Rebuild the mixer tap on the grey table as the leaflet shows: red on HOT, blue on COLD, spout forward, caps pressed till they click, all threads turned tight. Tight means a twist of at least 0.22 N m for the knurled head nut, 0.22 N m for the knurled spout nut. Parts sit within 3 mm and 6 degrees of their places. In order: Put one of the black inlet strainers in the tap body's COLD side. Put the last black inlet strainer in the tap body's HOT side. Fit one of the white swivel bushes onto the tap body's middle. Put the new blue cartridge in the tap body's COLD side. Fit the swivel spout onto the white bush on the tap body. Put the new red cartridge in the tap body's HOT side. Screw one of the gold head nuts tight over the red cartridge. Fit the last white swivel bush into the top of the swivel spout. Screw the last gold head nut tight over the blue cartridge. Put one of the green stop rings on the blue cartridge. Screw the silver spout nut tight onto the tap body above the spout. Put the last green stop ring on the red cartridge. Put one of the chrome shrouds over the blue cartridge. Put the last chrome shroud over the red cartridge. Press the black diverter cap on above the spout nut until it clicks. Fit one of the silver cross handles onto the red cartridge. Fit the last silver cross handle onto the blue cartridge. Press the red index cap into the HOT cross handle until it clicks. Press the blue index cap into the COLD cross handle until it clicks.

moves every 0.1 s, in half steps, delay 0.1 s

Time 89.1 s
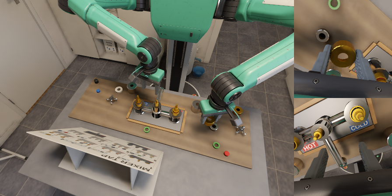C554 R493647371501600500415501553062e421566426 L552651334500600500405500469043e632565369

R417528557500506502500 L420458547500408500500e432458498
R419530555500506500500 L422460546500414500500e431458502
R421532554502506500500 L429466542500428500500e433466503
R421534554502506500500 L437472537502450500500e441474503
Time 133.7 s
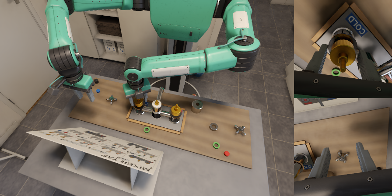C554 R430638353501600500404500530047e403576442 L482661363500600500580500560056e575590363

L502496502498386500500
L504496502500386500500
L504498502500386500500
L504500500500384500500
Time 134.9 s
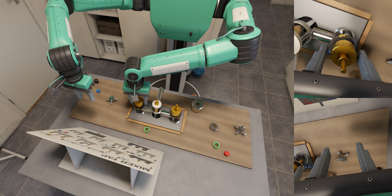C554 R430638353501600500404500530047e403575442 L482661363500600500401500484056e573583364

L504498502500386500460
L502496500500416500460
L502498500500462500460
L504498502500492500490
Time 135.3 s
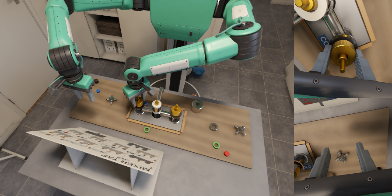C554 R430638353501600500404500530047e403575442 L482660363500600500421500439042e573581365

L504498502500502500490
L504498502500532500490
L504498502500578500500
L504498502500608500500
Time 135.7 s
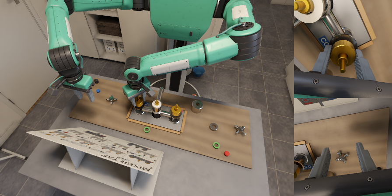C554 R430638353501600500404500530047e403575442 L482660363500600500407500464042e573582364

L504498502500614500500
L504498502500616500500
L504498500500616500500
L504498500500616500500e496512500
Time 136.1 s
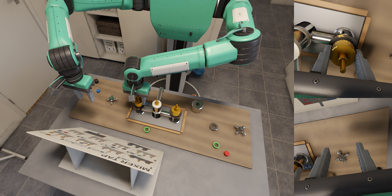C554 R430638353501600500404500530047e403575442 L482660363500600499413500550042e574586363

L504498500500616500500
L504500500500616500500
L504500500500616500500
L504500500500616500500
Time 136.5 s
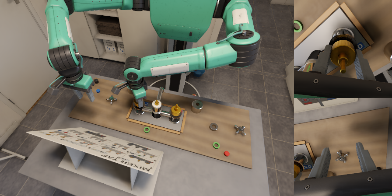C554 R430638353501600500404500530047e403576442 L482660363500600499496501600042e574588363

L504500500502616500500
L504500500502616500500
L504500500502616500500e498508500
L504500500502616500500
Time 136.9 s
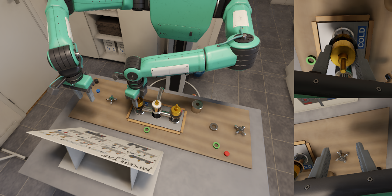C554 R430638353501600500404500530047e403575442 L482660363500600499567501574042e575590363

L504500500502616500500
L504500500502616500500
L504500500502614500500
L504500500500616500500
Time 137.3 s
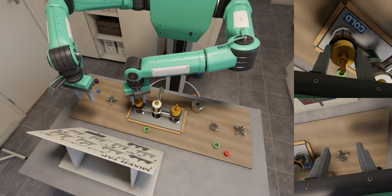C554 R430638353501600500404500530047e403575442 L482661363499600499600501494042e575592362

L504500500500616500500
L504500500500616500500
L504500500500616500500
L504500500500584500500
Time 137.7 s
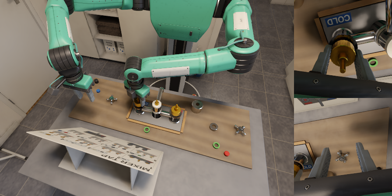C554 R430638353501600500404500530047e403575442 L482661363499600500558500418042e575594362

L504500500500536500500
hold
hold
L504498500500500500500
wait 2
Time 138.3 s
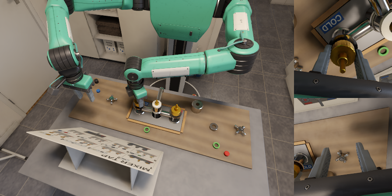C554 R430638353501600500404500530047e403575442 L482661363500600500543500410042e575594362

hold
L504498502500500500500
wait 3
L504498500500500500514
hold
hold
L502498502
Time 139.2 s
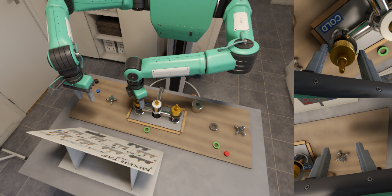C554 R430638353501600500404500530047e403575442 L482661363500600500543500410056e576594362

L502498502500498500500
L502498502500462500500
L502498502500416500500
L504498502500392500500
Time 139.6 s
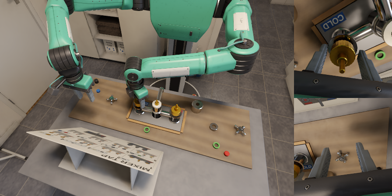C554 R430638353501600500404500530047e403575442 L482661363500600500569500428056e575594362

L504498500500384500500
L502498500500384500500
L502498502500384500500
L502498502500384500500
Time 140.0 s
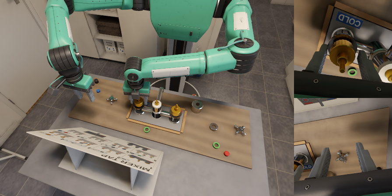C554 R430638353501600500404500530047e403575442 L482661363500600500600500509056e575593362

L502498500500386500500
L502498500498384500500e498492502
L504498502498384500500
L504498502500384500500
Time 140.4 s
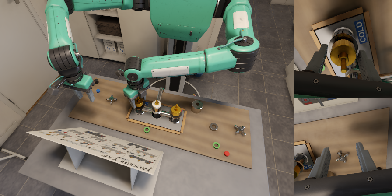C554 R430638353501600500404500530047e403575442 L482661363500600499556501583056e575591362

L502498502500384500500
L502498500500384500500e492488503
L502498502500386500500
L502496502498384500500
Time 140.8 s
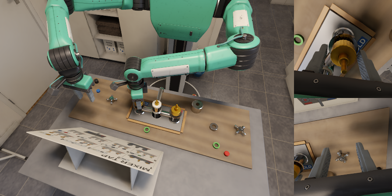C554 R430638353501600501404500530047e403575442 L482661363500600500471500596056e574589363

L504496502500384500500
L504498502500384500500
L504500500500384500500
L502498500498384500500
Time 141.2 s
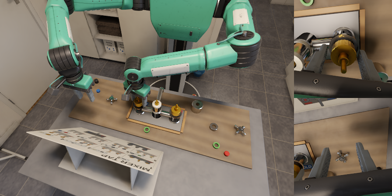C554 R430638353501600500404500530047e403575442 L482661363500600500407500537056e574587363

L502498502498384500500
L502498502500386500500
L504498502500386500460
L504498500500418500460
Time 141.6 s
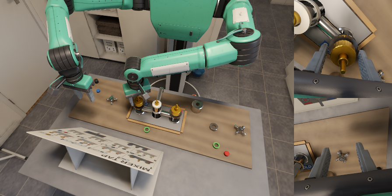C554 R430638353501600500404500530047e403575442 L482661363500600499416500445043e574585364

L502498502500466500460
L502498502500494500490
L502498502500502500490
L504498502500536500490
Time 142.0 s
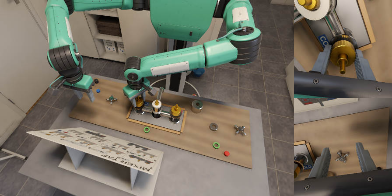C554 R430638353501600500404500530047e403575442 L482661363500600499421500439042e573584364

L504498502500584500500
L504498502500610500500
L504498502500616500500
L504498502500616500500
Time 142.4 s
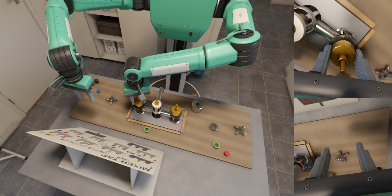C554 R430638353501600500404500530047e403575442 L482661363500600499401500510042e574587363

L504498502500616500500
L504498502500616500500e498510500
L504498500500616500500
L504498500500616500500
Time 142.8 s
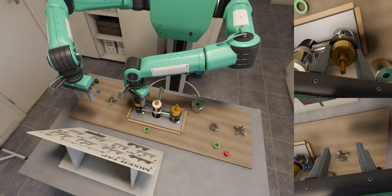C554 R430638353501600500404500530047e403575442 L482661363500600499446501584042e575589363

L504498500500614500500
L504498500500614500500
L504498500500616500500
L504498500500616500500
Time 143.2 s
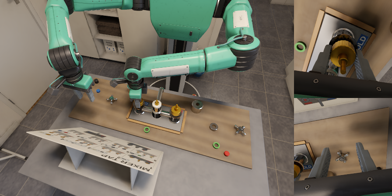C554 R430638353501600500404500530047e403575442 L482661363499600499531501595042e575591363

L504498500500616500500
L504498500500616500500
L504498500500616500500
L504498500500616500500e494500501
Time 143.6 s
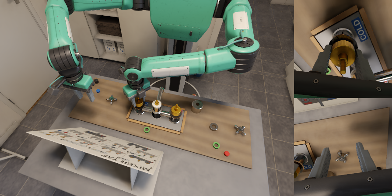C554 R430638353501600500404500530047e403575442 L482661363499600499593501536042e575593362

L504498498500616500500
L504498498500616500500
L504498498500616500500
L504498498500616500500
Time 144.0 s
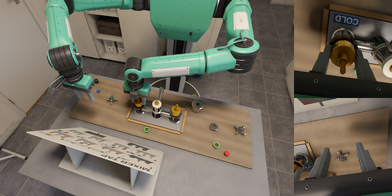C554 R430638353501600500404500530047e403575442 L482661363499600500586500449042e575594362

L504498500500614500500
L504498500500578500500
L504498500500532500500
hold
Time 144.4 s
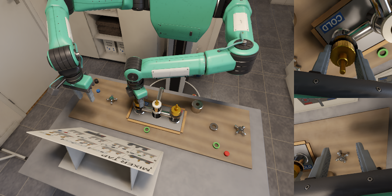C554 R430638353501600500404500530047e403575442 L482661363500600500544500410042e576595362

hold
L502498500500500500514
hold
hold
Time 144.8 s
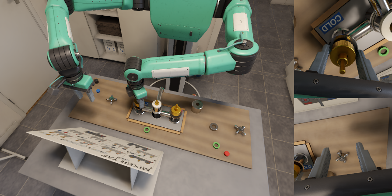C554 R430638353501600500404500530047e403575442 L482661363500600500543500410056e575595362

hold
L504498502500484500500
L504498502500440500500
L502498500500400500500
